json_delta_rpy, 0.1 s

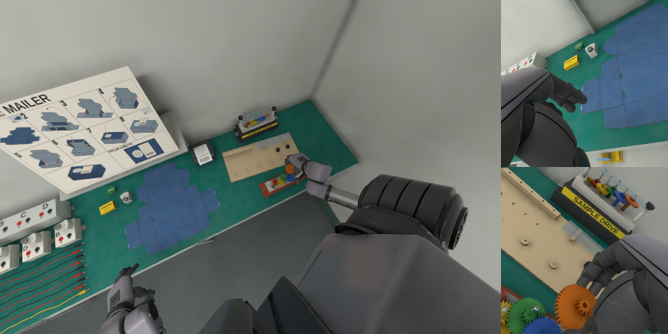R 247 -410 922, 0 1 -100, 92 -39 0, 47, tips 15 15 124, 23 76 126, 5 76 125, -12 43 56, -28 40 51. L 381 347 1005, 0 0 -100, -100 0 0, 96, tips 15 12 123, 26 -105 124, 5 -106 125, -16 -106 122, -40 -102 103. Base. Camera 197 -42 1729, 24 -27 -93, -74 -67 0

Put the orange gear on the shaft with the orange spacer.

{"right": {"position": {"x": -6.5, "y": -4.3, "z": -0.6}, "grip": 0.33}}
